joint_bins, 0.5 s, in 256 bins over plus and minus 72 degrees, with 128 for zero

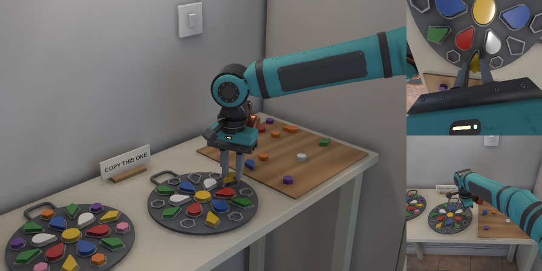R joints -32 9 97 0 74 100, 637 356 41, 0 -1 -100, 93 37 0, 25. Camera -45 1062 597, 67 -61 -42, -68 -74 -2

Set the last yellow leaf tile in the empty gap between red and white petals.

128 129 130 128 126 128 0
